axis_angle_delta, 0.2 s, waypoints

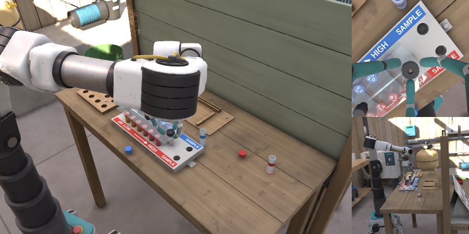R 330 -423 88, 0 0 -100, -100 3 0, 36, tips 0 -24 199, 21 12 199, -21 12 200. Base. Camera -363 -825 814, 68 37 -64, 45 -89 -4

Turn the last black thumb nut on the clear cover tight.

position: 0.0 0.1 0.0; rotation: 0.00 0.00 1.00 38.0; gripper: 3.7; thumb: 0.0 -0.1 0.1; index: 0.1 0.0 0.0; middle: 0.0 0.0 0.0
base: 0.0 0.0 0.0
